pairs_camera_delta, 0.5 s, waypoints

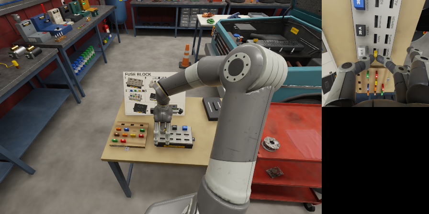R 11 123 863, 0 74 67, -7 67 -74, 2, tips 0 -14 175, 30 94 177, 0 11 177, -30 99 175. Camera 790, 0 -72 -70

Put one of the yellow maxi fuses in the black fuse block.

position x=+0 y=+9 z=+8 rotation rx=+1.6 ry=+0.1 rz=-0.6 grip=-2 thumb thumb_x=+0 thumb_y=+20 thumb_z=-10 index index_x=+0 index_y=+0 index_z=+0 middle middle_x=+0 middle_y=-30 middle_z=-17 ring ring_x=+0 ring_y=+0 ring_z=+0
